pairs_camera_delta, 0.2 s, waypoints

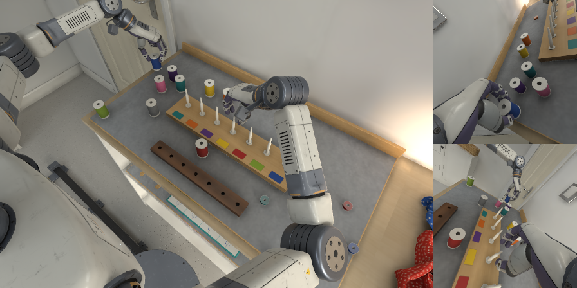R 55 -84 728, -10 49 86, -57 -74 35, 33, tips 15 23 125, 24 71 126, 6 71 126, -10 41 65, -21 39 59. L -234 -329 944, 2 57 82, -99 10 -4, 28, tips 15 -25 124, 24 -67 125, 6 -68 125, -10 -40 62, -21 -39 56. Camera 672, -2 -57 -82

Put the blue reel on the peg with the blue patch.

R: position x=+15 y=+4 z=-27 rotation rx=-0.7 ry=+0.8 rz=+0.9 thumb thumb_x=+0 thumb_y=+0 thumb_z=+0 index index_x=+0 index_y=+0 index_z=+0 middle middle_x=+0 middle_y=+0 middle_z=+0 ring ring_x=+0 ring_y=+0 ring_z=+0 little little_x=+0 little_y=+0 little_z=+0 | L: position x=+26 y=+0 z=-48 grip=-15 thumb thumb_x=+1 thumb_y=-11 thumb_z=-3 index index_x=-1 index_y=+7 index_z=-2 middle middle_x=+0 middle_y=+5 middle_z=-2 ring ring_x=+0 ring_y=+0 ring_z=-3 little little_x=+0 little_y=+0 little_z=-2
